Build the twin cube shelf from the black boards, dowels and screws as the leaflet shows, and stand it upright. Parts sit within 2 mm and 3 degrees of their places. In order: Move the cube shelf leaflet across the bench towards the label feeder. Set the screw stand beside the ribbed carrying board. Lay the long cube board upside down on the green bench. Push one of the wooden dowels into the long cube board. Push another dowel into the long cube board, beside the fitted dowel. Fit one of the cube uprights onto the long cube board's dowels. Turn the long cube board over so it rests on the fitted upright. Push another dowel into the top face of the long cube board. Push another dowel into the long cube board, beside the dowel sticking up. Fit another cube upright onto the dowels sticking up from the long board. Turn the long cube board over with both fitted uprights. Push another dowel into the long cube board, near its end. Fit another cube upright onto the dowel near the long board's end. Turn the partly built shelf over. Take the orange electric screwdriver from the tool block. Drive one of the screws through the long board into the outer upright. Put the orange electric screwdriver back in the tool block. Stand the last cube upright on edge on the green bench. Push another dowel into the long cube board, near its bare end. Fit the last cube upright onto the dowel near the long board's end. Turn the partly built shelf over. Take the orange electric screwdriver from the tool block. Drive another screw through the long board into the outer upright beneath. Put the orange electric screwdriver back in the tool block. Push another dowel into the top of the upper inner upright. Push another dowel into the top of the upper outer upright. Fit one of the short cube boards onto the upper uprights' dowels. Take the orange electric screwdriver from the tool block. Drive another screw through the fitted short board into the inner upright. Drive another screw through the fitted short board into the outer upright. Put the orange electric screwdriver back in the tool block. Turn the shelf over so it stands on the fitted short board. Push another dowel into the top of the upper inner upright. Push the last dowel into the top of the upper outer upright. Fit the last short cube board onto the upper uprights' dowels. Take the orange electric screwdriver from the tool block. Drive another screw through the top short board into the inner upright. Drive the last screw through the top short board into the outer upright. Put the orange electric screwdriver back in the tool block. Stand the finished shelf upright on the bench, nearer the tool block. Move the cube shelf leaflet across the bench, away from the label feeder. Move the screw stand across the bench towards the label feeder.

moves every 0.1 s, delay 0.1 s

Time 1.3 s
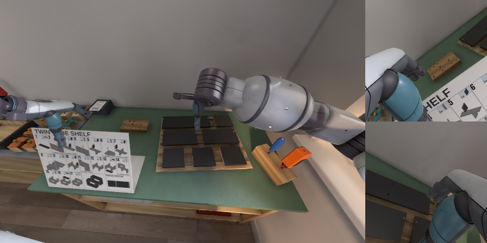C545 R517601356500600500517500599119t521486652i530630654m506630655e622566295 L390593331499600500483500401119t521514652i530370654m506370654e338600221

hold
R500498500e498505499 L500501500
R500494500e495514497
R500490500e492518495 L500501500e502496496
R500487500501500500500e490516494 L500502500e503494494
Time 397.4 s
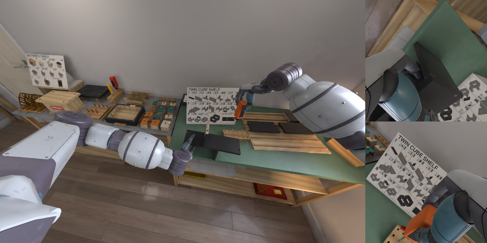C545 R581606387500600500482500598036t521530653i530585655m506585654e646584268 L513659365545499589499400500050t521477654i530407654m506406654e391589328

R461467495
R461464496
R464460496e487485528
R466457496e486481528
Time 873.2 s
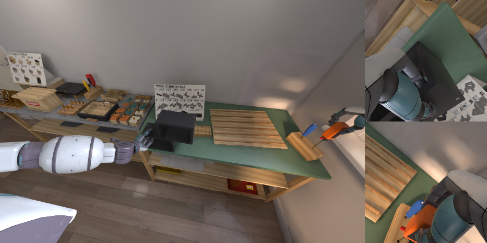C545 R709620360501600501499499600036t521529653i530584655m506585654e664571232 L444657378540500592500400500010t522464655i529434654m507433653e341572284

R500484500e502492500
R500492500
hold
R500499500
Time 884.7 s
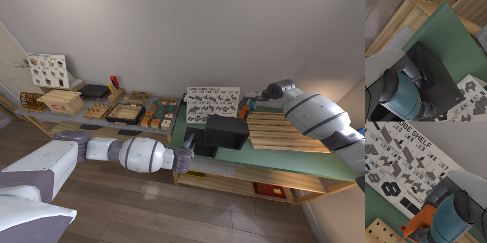C545 R602631405499600501482499598036t522529653i530584655m506584654e642591271 L513656367540500592500400500010t522464655i529434654m506433652e388604317

R500503500
R500504500
hold
hold
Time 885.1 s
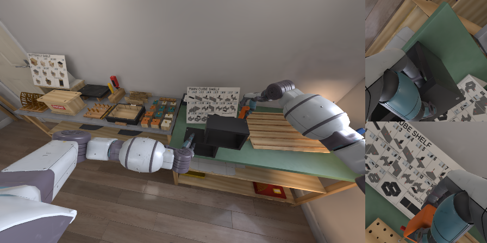C545 R602631405499600501482499598035t522529653i530584654m506584654e642591271 L513657367540500592500400500010t522464655i529434654m506433652e388604318

R501502500
hold
hold
hold
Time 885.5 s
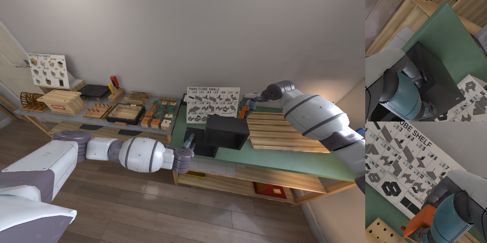C545 R602632405499600501482499598036t522529653i530584654m506584654e642591271 L513656367540500592500400500010t522464655i529434654m506433652e388604318

R501499500
R501495500
R501489500
R500483500
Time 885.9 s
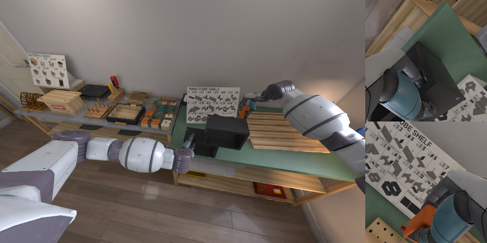C545 R602631405499600500482499598036t522529653i530584655m506584654e642590271 L513656367540500592500400500010t522464655i529434654m506433652e388604317

R500481500t503541486
R499482500
R500479500
R500475500
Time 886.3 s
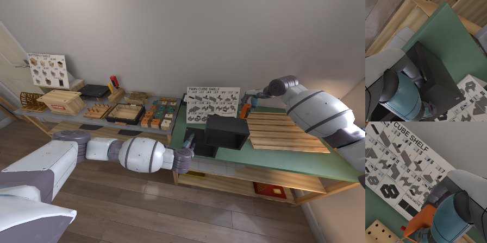C545 R602624405499600501482499598036t522529653i530584654m506584654e642588272 L513656367540500592500400500010t522464655i529434654m506433652e388604317

R500474500
R500479499e503490502
R500488500e502493501
R500495500e501497500
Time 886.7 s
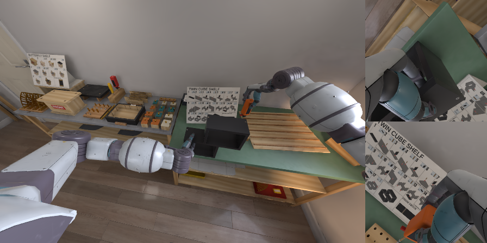C545 R602615405499600501482499598036t522528653i530584654m506584654e643584273 L513656367540500592500400500010t522464655i529434654m506433652e388604317

hold
hold
R499494499
R498488498
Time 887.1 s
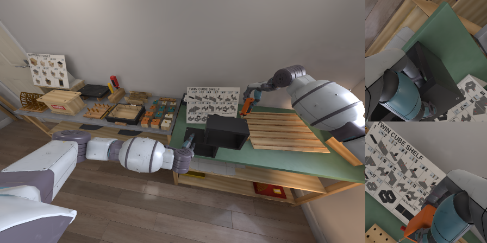C545 R602614405499600501482499598036t522528653i530584654m506584654e643584273 L513656367540500592500400500010t522464655i529434654m506433652e388604317

R493478496
R486471494
R477465491
R471463488
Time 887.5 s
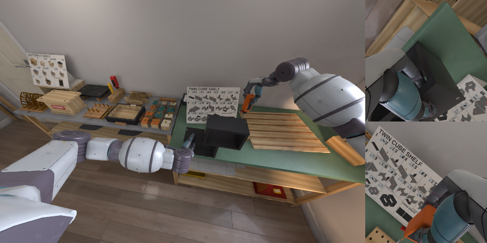C545 R598605403499600501482499598036t521528653i530584654m506584654e643582274 L513656367540500592500400500010t522464655i529434654m506433652e388604317

R468462486
R468460486500500501500e499486509
R469460486e498484511
R470457486
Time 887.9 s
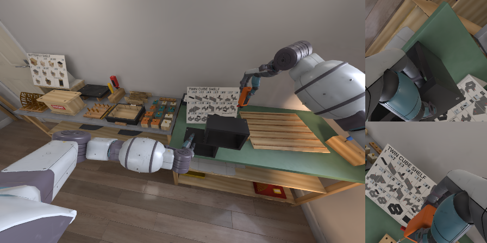C545 R584588397499600501482498598036t521528653i530584654m506584654e643576278 L513656367540500592500400500010t522464655i529434654m506433652e388604317

R469457486
R469456487
R469456487
R469457487
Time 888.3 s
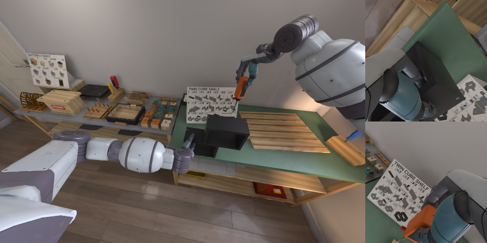C545 R573573392498600501482498598036t521528653i530584654m506584654e641571283 L513656367540500592500400500010t522464655i529434654m506433652e388604317

R468460485
R466463485
R464468484e487482519
R460474482e486484518
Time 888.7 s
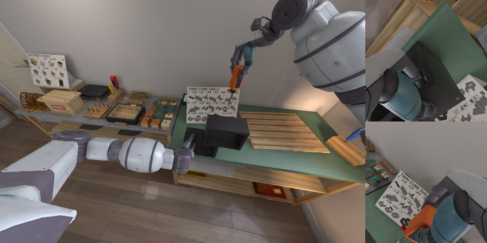C545 R559557386498600501482499598036t521528653i530584654m506584654e636565291 L513656367540500592500400500010t522464655i529434654m506433652e388604317

R459483481e485489517
R459492482e484495516
R465504485e487502512
R473511488e491506508
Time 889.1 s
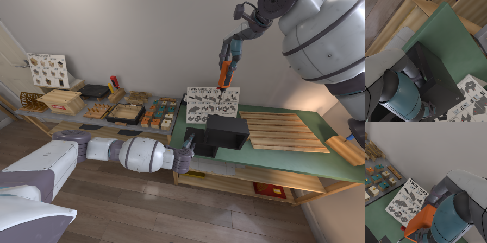C545 R541553378499600501482499598036t521528653i530584654m506584654e629560299 L513657367540500592500400500010t522464655i529434654m506433652e388604317

R484514492
R493512496
R499507499
R500504500
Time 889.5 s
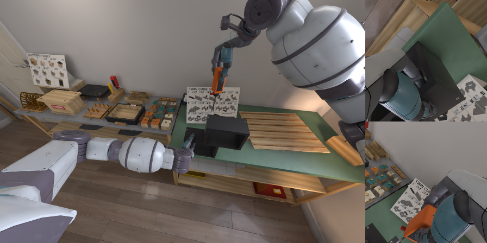C545 R537557376498600501482499598036t521528653i530584654m506584654e627563300 L513656367540500592500400500010t522464655i529434654m506433652e388604317

hold
hold
hold
R498500499499500501500
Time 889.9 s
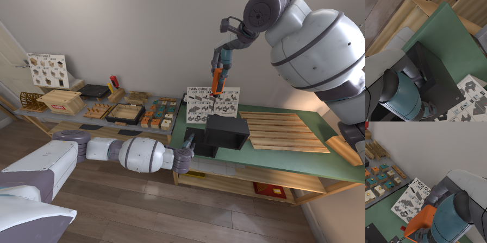C545 R537558376498600501482499598036t521528653i530584654m506584654e628563299 L513656367540500592500400500010t522464655i529434654m506433652e388604317

R496502499
R493503500
R493502500
R494502499
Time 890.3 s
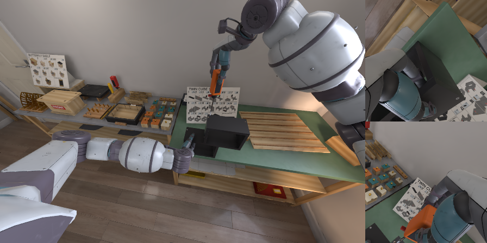C545 R535559376497600500482500598036t521528653i530584654m506584654e627564300 L513656367540500592500400500010t522464655i529434654m506433652e388604317

R497503499t505541485
hold
R500500500
hold
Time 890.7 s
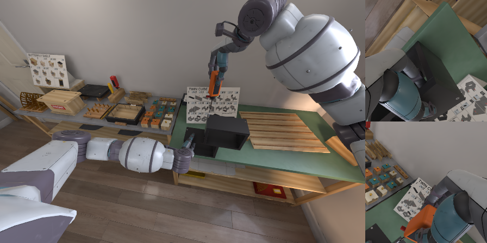C545 R534561376497600500482500598036t522528653i530584654m506584654e626565300 L513656367540500592500400500010t522464655i529434654m506433652e388604317

hold
R500500499
R501500499
R501500499
R501500500
R500502500
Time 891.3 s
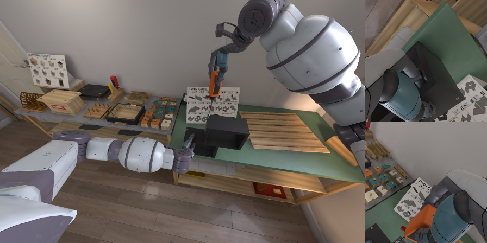C545 R534561376497600500482500598036t522528653i530584654m506584654e626565300 L513656367540500592500400500010t522464655i529434654m506433652e388604317

R500503500
R500503499
R500503499
R500503499
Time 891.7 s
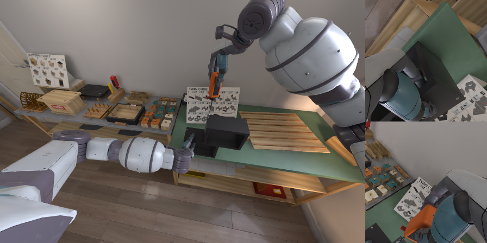C545 R534562376497600500482500598036t522528653i530584654m506584654e627566300 L513656367540500592500400500010t522464655i529434654m506433652e388604317

R500502500
R500501500
hold
hold
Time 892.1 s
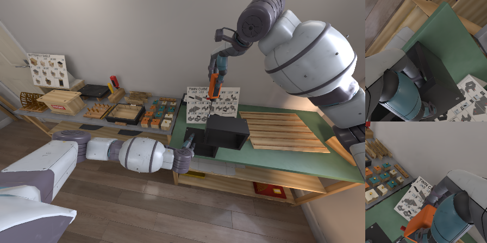C545 R534564376497600500482500598036t522528653i530584654m506584654e627567299 L513656367540500592500400500010t522464655i529434654m506433652e388604317

hold
R499501500
R499503500
R499505499
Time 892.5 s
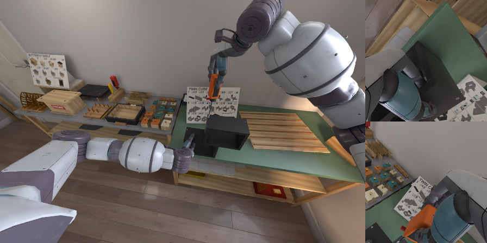C545 R534564376497600500482500598036t522528653i530584654m506584654e627567300 L513656367540500592500400500010t522464655i529434654m506433652e388604317

R500504499
R500505499
R500505500
R500506500
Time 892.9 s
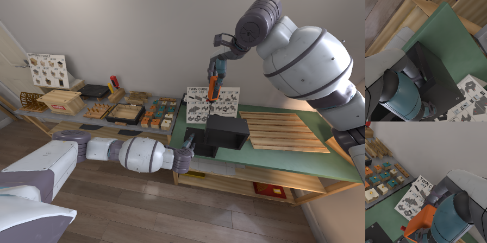C545 R534566376497600500482499598036t522528653i530584654m506584654e627568299 L513656367540500592500400500010t522464655i529434654m506433652e388604317

R500509500499500500500
R500511500
R501512500
R501513501m501487496
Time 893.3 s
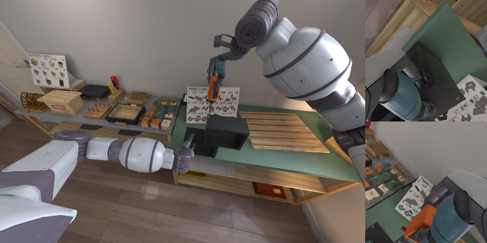C545 R534567376497600500482499598035t521528653i530584654m506584654e627569299 L513657368540500592500400500010t522464655i529434654m506433652e388604318

hold
hold
hold
hold
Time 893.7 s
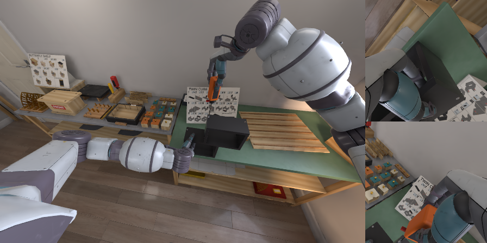C545 R534567376497600500482499598036t520528653i530583654m506585654e627569299 L513657368540500592500400500010t522464655i529434654m506433652e388604318

R501513500
R501513500
R501513500
R500513501
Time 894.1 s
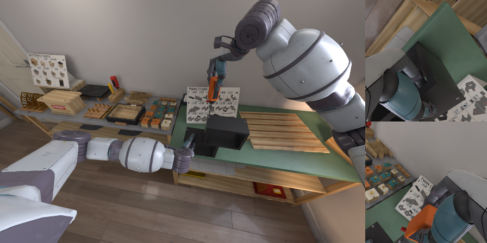C545 R534568376497600500482499598036t519529653i531583654m507585654e627569299 L513657367540500592500400500010t522464655i529434654m506433652e388604318

R500513501
R501513501
hold
R501513500
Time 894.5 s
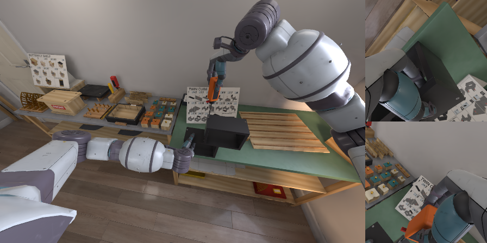C545 R534568376497600500481499598036t518529652i531583654m507586654e627570299 L513656367540500592500400500010t522464655i529434654m506433652e388604318

hold
hold
R501512501
hold
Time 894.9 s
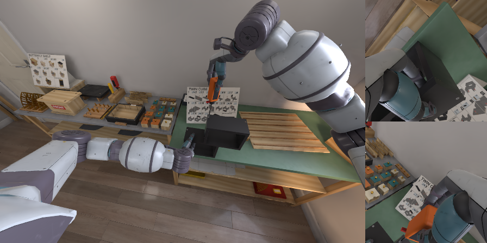C545 R533568376497600500481499598036t517529652i531583654m507586654e627570299 L513656367540500592500400500010t522464655i529434654m506433652e388604318

hold
R501513501
R501514501
R501515500
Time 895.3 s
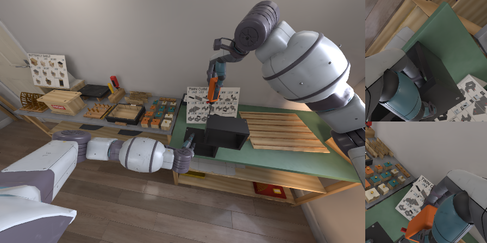C545 R533569376497600500481499598036t516529652i531583654m507586654e627570299 L513656367540500592500400500010t522463655i529434654m506433652e388604318

hold
Rt509541486
R501515502
hold
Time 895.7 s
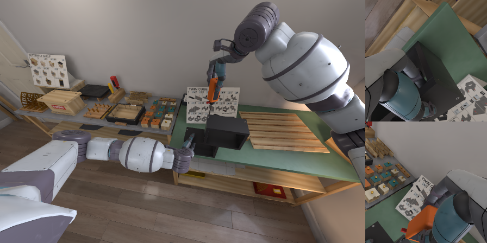C545 R533569376497600501481499598035t514529652i531582654m507587654e627571299 L513656367540500592500400500010t522463655i529434654m506433653e388604318

hold
R501515500
hold
hold
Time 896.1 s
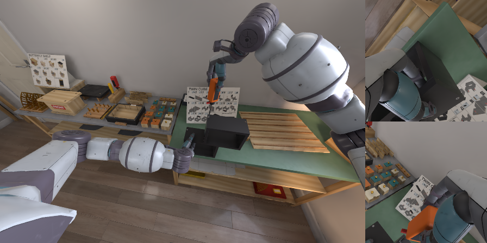C545 R533569376497600501481499598035t513529652i531582654m507587654e627571298 L513656367540500592500400500010t522463655i529434654m506433653e388604318

R501515501
hold
R501515501
hold
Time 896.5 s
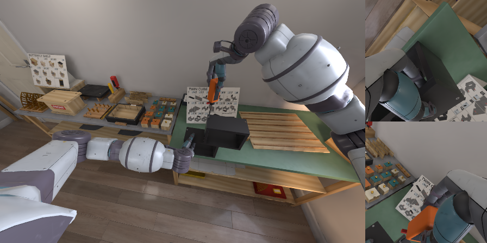C545 R533570376497600501481499598035t512529652i531581654m507587654e628571298 L513656367540500592500400500010t522463655i529434654m506433653e388604318

R501515501
hold
R501515501
hold
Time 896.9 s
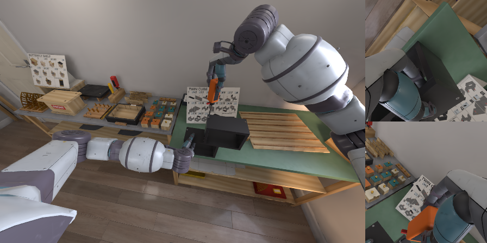C545 R533570376497600501481499598035t511529652i531581654m507588654e628571298 L513656367540500592500400500010t522463655i529434654m506433653e388604318

R501515501
R501515501
R501515501
hold
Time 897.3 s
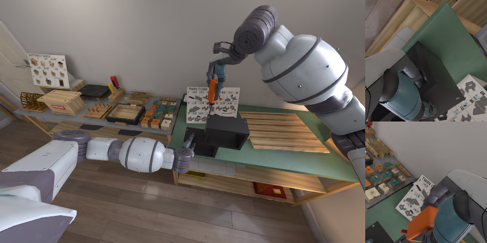C545 R533570376497600501481499598035t511529651i531581654m507588654e628571298 L513656367540500592500400500010t522463655i529434654m506433653e388604318

R501515501
R501516501
hold
hold
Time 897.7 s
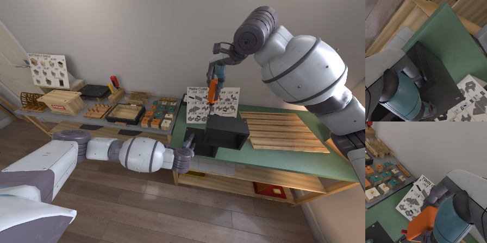C545 R533571376497600501481499598035t510529651i531581654m507588654e628572298 L513656367540500592500400500010t522463655i529434654m506433653e388604318

hold
hold
R501515500
hold
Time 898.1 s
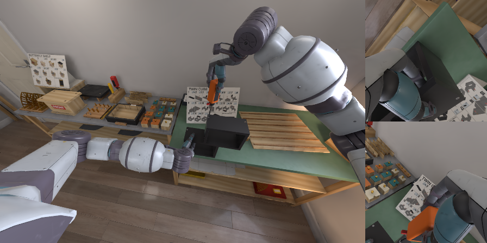C545 R533571376497600501481499598035t510529651i531580654m507588654e628572298 L513656367540500592500400500010t522463655i529434654m506433653e388604318

hold
hold
hold
hold
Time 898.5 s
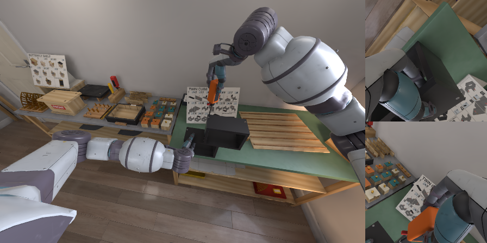C545 R533571376497600501480499598035t507529651i531579653m508588654e628572298 L513656367540500592500400500010t522463655i529434654m506433653e388604318

hold
hold
hold
hold
hold
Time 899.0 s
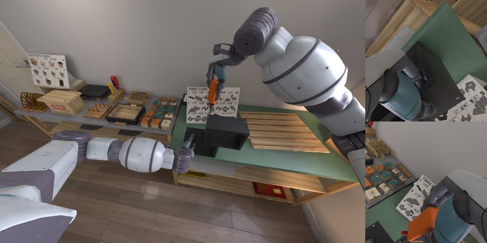C545 R533571376497600501480498598034t507529651i531579653m508588654e628572298 L513656367540500592500400500010t522463655i529434654m506433653e388604318

hold
hold
R502511501
R501507501
R501504501
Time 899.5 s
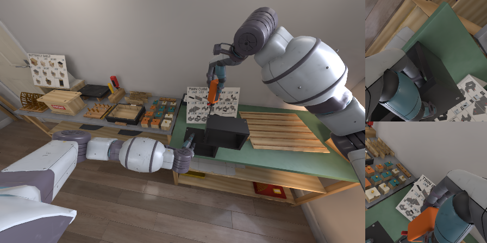C545 R534571376497600501480499598035t507529651i531579653m508588654e628572298 L513656367540500592500400500010t522463655i529434654m506433653e388604318

R501501501 L500499500
R501498500t514541487
R501495500
R500492500t509542486m499486495
